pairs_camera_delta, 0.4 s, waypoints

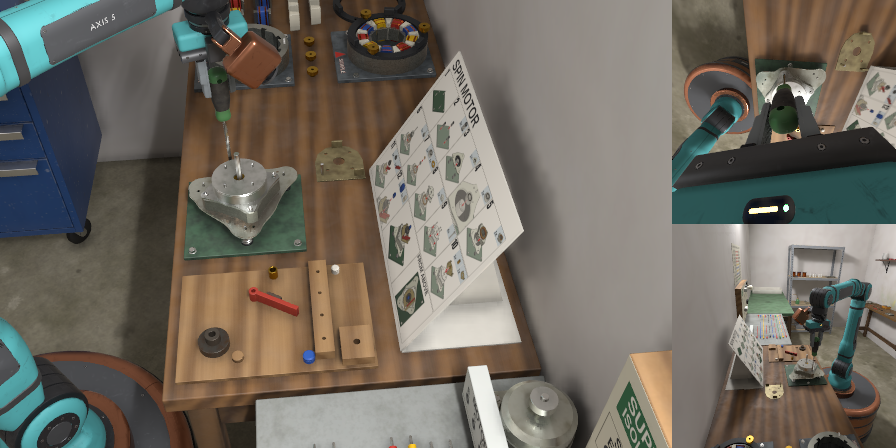R -196 -230 1267, 1 69 73, 93 -27 24, 31. Camera 1801, -1 -69 -73

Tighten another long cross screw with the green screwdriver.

position x=+0 y=+0 z=+2 rotation rx=+0.7 ry=+35.5 rz=+37.1 grip=-9
